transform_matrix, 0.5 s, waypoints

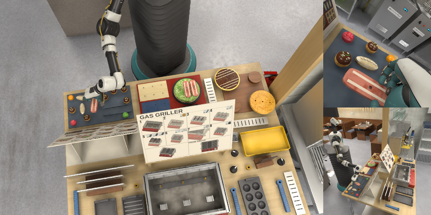R 278 -713 48, 0 0 -100, -66 -75 0, 18, tips 17 24 107, 17 70 108, 6 44 65, -10 40 58, -21 40 52. Base. Camera 1029 -799 1538, -30 22 -93, 63 78 -2
matrix: 0.749 -0.662 0.004 0.278 -0.662 -0.749 -0.004 -0.713 0.006 0.000 -1.000 0.048; gripper: 0.018; thumb: 0.017 0.024 0.107; index: 0.017 0.070 0.108; middle: 0.006 0.044 0.065; ring: -0.010 0.040 0.058; little: -0.021 0.040 0.052
base: 0.000 0.000 0.000

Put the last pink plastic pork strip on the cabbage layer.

matrix: 0.757 -0.653 0.001 0.279 -0.653 -0.757 0.007 -0.711 -0.004 -0.006 -1.000 0.051; gripper: 0.004; thumb: 0.018 0.034 0.103; index: 0.019 0.059 0.104; middle: 0.006 0.045 0.063; ring: -0.011 0.042 0.056; little: -0.021 0.041 0.052
